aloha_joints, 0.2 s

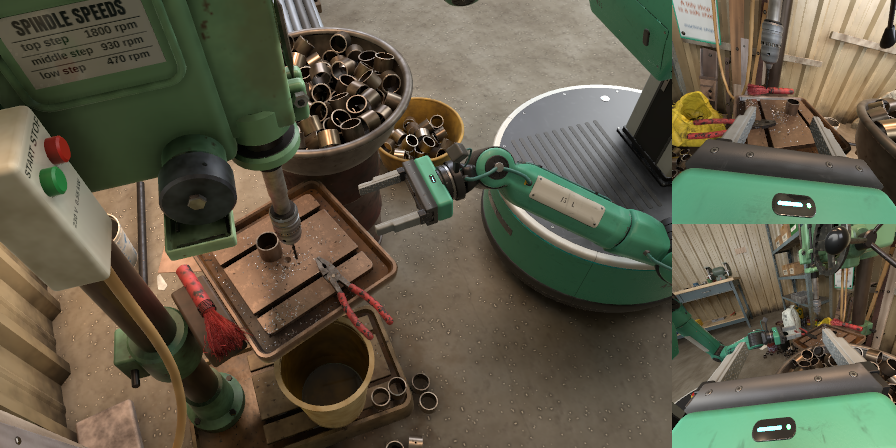R joints 25 32 1 108 -68 77 -45, 552 -212 292, 15 99 -7, 99 -15 -4, 110. L joints 6 14 -26 114 -39 -44 -130, 636 171 97, 99 6 -9, 6 -100 0, 81. Torso joints 267. Camera 760 709 809, -6 -59 -80, -97 22 -9
[0.103, 0.244, -0.449, 1.995, -0.680, -0.763, -2.270, 0.73, 0.440, 0.566, 0.012, 1.891, -1.181, 1.347, -0.779, 1.00, 0.267]

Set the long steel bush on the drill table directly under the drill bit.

[0.243, 0.195, -0.489, 1.925, -0.513, -0.976, -2.385, 0.73, 0.440, 0.566, 0.013, 1.891, -1.181, 1.347, -0.779, 1.00, 0.267]
